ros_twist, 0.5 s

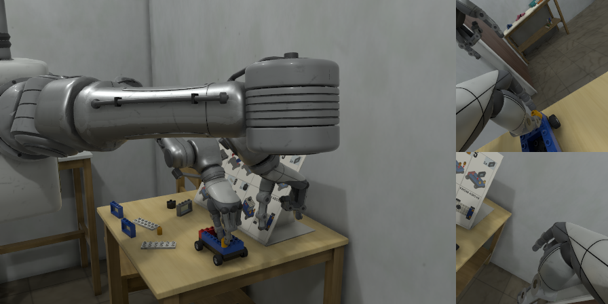R 522 -287 195, 2 9 -100, 99 -14 0, 56, tips 11 2 134, 16 100 136, 7 47 80, -11 43 71. L 514 -88 76, 2 -5 -100, 7 100 -5, 4, tips 16 -38 134, 17 -67 135, 7 -48 68, -11 -46 60. Base. Camera -83 -928 566, 57 78 -25, 81 -59 0

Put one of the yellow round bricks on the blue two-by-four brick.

right_twist: {linear: {x: 0.000, y: 0.000, z: 0.000}, angular: {x: 0.00, y: 0.00, z: 0.00}}
right_gripper: {position: 0.055}
right_thumb: {thumb_x: 0.000, thumb_y: 0.000, thumb_z: 0.000}
right_index: {index_x: 0.000, index_y: 0.000, index_z: 0.000}
right_middle: {middle_x: 0.000, middle_y: 0.000, middle_z: 0.000}
right_ring: {ring_x: 0.000, ring_y: 0.000, ring_z: 0.000}
left_twist: {linear: {x: -0.001, y: 0.010, z: 0.039}, angular: {x: 0.00, y: 0.00, z: -0.02}}
left_gripper: {position: 0.020}
left_thumb: {thumb_x: -0.005, thumb_y: 0.029, thumb_z: 0.000}
left_index: {index_x: -0.003, index_y: -0.024, index_z: 0.000}
left_middle: {middle_x: 0.000, middle_y: 0.002, middle_z: 0.011}
left_ring: {ring_x: 0.000, ring_y: 0.002, ring_z: 0.011}
cmd_vel: {linear: {x: 0.000, y: 0.000}, angular: {z: 0.000}}
